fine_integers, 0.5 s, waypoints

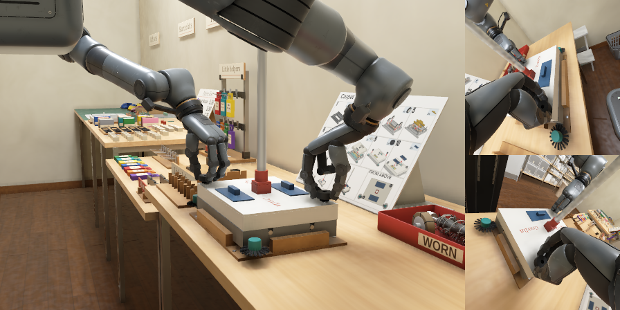R 548 -93 919, 1 -1 -100, -50 86 -2, 22, tips 16 27 123, 25 65 124, 6 66 124, -13 40 63. L 384 134 920, 0 1 -100, -52 85 1, 22, tips 17 -27 123, 25 -65 125, 6 -66 124, -13 -40 63. Base. Camera 84 -846 1130, 34 92 -16, 94 -35 0
54828,-9313,91925,-8143,30277,-236,2170,1644,2719,12296,2514,6491,12446,560,6586,12432,-1320,4045,6326,38421,13364,91984,8528,-30218,-116,2176,1693,-2746,12330,2517,-6528,12482,560,-6616,12396,-1316,-4006,6346,0,0,0

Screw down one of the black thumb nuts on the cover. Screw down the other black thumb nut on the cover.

54790,-9336,91830,5971,30761,-270,691,1756,3723,12093,2420,5971,12311,560,5979,12233,-1322,4049,5912,38508,13466,91940,-5498,-30906,-66,645,1793,-3746,12030,2417,-5828,12282,560,-6240,12343,-1320,-4011,5853,2,0,-1
